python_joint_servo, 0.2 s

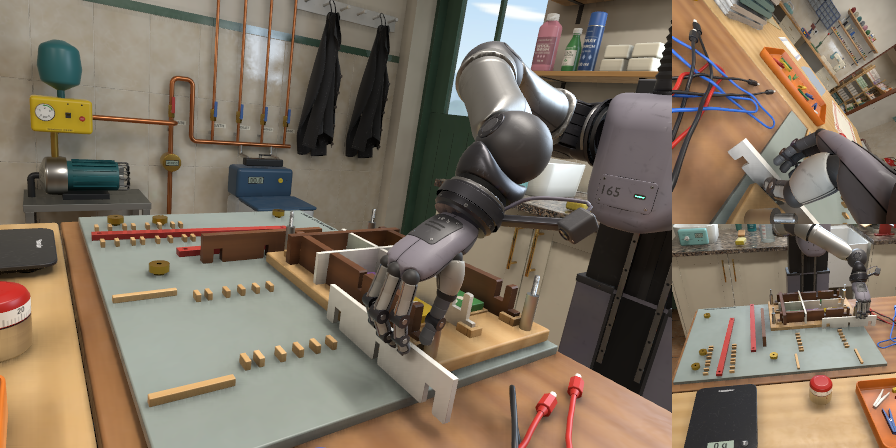R joints 107 -1 54 63 86 51 -107, 632 80 65, 0 0 -100, 100 -4 0, 17, tips 13 25 104, 17 55 106, 4 55 105, -11 56 102. Torso joints 756. Base. Camera 915 344 261, -55 -80 -25, -84 54 12
arm.servo_j([1.865, -0.015, 0.948, 1.091, 1.494, 0.896, -1.861])
arm.gripper.move(0.017)
arm.move_thumb(0.013, 0.025, 0.104)
arm.move_index(0.017, 0.055, 0.106)
arm.move_middle(0.004, 0.055, 0.105)
arm.move_ring(-0.011, 0.056, 0.102)
torso.move(0.756)
base.move(0.000, 0.000, 0.000)

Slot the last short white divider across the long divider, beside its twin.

arm.servo_j([1.831, -0.025, 0.928, 1.078, 1.467, 0.870, -1.837])
arm.move_thumb(0.013, 0.024, 0.104)
arm.move_index(0.017, 0.054, 0.106)
arm.move_middle(0.004, 0.054, 0.105)
